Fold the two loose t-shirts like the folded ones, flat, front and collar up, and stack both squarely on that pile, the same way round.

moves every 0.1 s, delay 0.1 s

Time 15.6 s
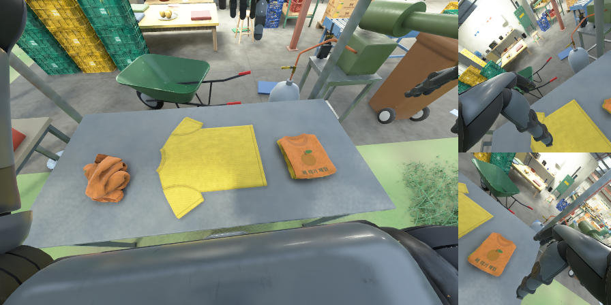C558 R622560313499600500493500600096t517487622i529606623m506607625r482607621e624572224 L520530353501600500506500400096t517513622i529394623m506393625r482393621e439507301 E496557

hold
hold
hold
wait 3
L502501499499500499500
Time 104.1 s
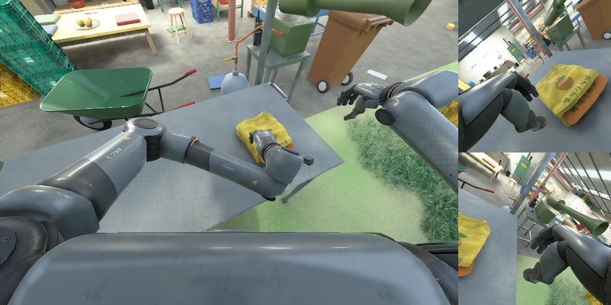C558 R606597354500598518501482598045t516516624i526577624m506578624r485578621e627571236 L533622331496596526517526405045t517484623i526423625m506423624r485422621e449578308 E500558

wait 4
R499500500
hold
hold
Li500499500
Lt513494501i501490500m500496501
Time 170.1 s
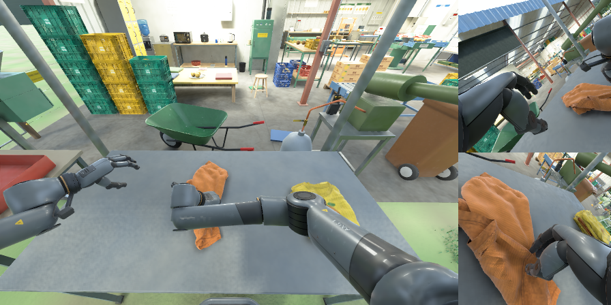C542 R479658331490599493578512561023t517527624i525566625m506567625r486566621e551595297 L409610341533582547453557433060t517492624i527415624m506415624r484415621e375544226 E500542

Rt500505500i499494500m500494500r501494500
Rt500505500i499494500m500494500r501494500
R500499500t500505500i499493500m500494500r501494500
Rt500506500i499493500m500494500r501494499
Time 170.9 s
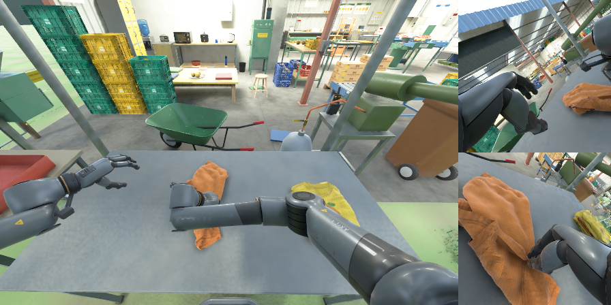C542 R478657331490599493578512561000t517538624i524552625m506553625r487552621e551595297 L408610341533582547453557433060t517492624i527415624m506415624r484415621e375544226 E500542

Rt500508500m500495500
hold
Rt502517494i499491497m500495498
Rt505533484i498481492m500490494
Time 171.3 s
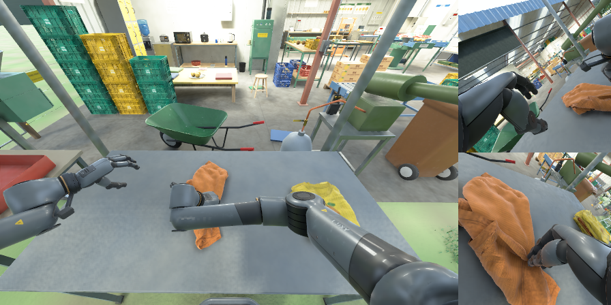C542 R478657331490599493578512561000t516541625i524551625m506549626r487548621e551595297 L408610341533582547453557433060t517492624i527415624m506415624r484415621e375544226 E500542

Rt508543474i498474486m500486491
Rt508541475i498474486
Rt508540476m500486492
hold
R501498500
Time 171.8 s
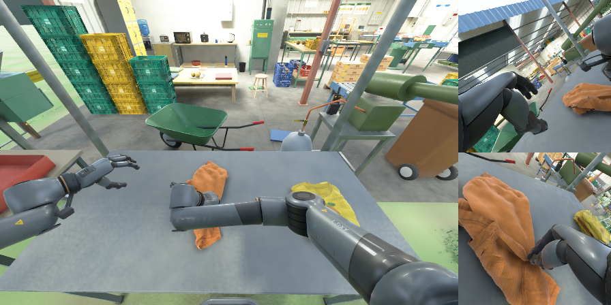C542 R478657331490599493578512561000t514546623i524549625m506550626r487548621e551595297 L408610341533582547453557433060t517492624i527415624m506415624r484415621e375544226 E500542

R501491500500499499500t509538477
R502485501501498498500e502492506
R502481501502497498500e503485510
R503479502502496498500e504479513
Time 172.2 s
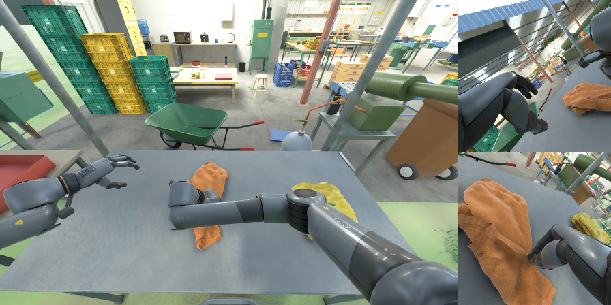C542 R479653331492599494577510562000t514546623i524549625m506550626r487548621e551593298 L409610341533582547453557433060t517492624i527415624m506415624r484415621e375544226 E500542

R504478504502495498500e506475515
R504477505502493498500e506475514
R504477507502492497500t502497500i500502500m500501499r500504500e506479510
R504478508502493497500t502496500e506484507
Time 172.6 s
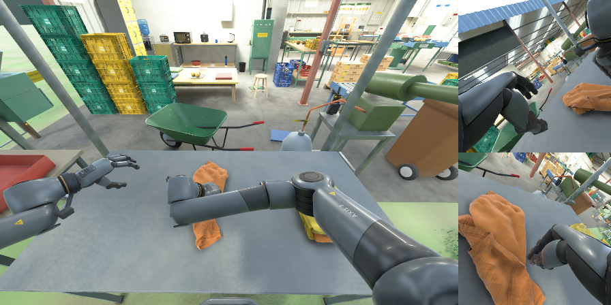C542 R481643333495600497572506570000t514546623i524549625m506550626r487548621e554583304 L408610341533582547453557433060t517492624i527415624m506415624r484415621e375544226 E500542

R504479509502493498500i500502500m500502499e507485506
R504481510502493498500t501507497i500497499m500499499e507479508
R504484509501494498500t502515494i499492497m500496498e505476508
R504487508501496499500t501510497i500495498m500497499e505484505
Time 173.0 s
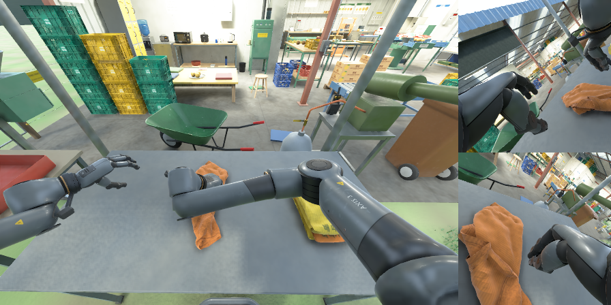C542 R483634337499600499564501577000t515543623i524552625m506552625r487552621e556575307 L408610341533582547453557433060t517492624i527415624m506415624r484415621e375543226 E500542

R502493504t501502499i500499499m500499500e502493502
R500498501
Rt501501499i500499500m500499500
Rt501502499
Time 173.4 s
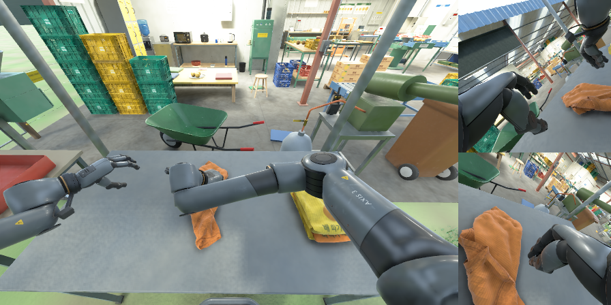C542 R483632339499600500562500578000t515542623i524552625m506552625r487552621e558571309 L408610341533582547453557433060t517492624i527415624m506415624r484415621e375544226 E500542

R500501499t500501500i500499500m500500499r500501500
R499502497499502500500t500492501i501508501m500509501r499509501
R498504496499503501500t500479501i502519502m500524503r498521501
R498506496499504502500t500472500i502526500m500524500r498524500
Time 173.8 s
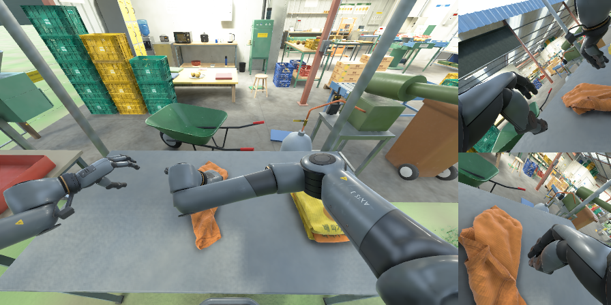C542 R483632338499600499563501577000t515539623i524556625m506556625r487556621e557571308 L408610341533582547453557433060t517492624i527415624m506415624r484415621e375544226 E500542

R498507495498505502500i502519499m500516498
R497508494498506502500t501488499i501512498m500509497r499510499
R496509494498506502500t501496500m500505499
R497511494498506502500i500502500m500503500
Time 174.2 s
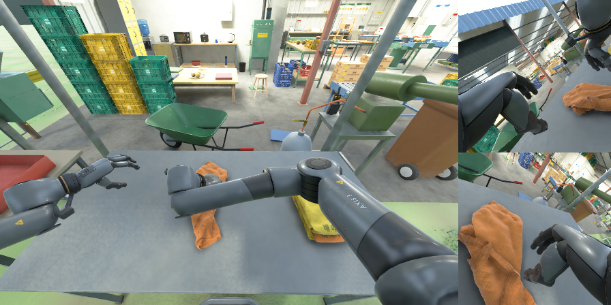C542 R481636335496600497570505571049t516514623i527579625m506578624r485578621e555575307 L408610341533582547453557433060t517492624i527415624m506415624r484415621e375544226 E500542

R497512494498506502500
R497513494497506502500t501501500i500499500
R497514494497507503500
R496515494498506503500
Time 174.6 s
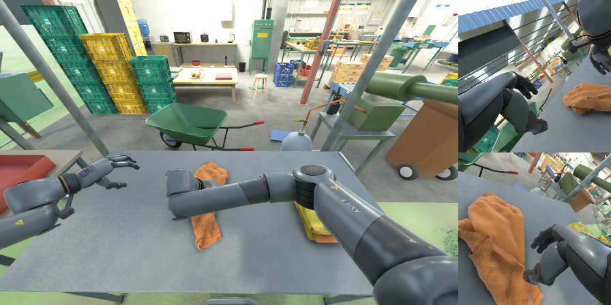C542 R480641333493600494576510565049t517514623i527579625m506579625r485579621e554579306 L409610341533582547453557433060t517492624i527415624m506415624r484415621e375544226 E500542

R496517494498506503500
R497518495498506503500
R498518495498505503500e499507497
R499517497498503502500
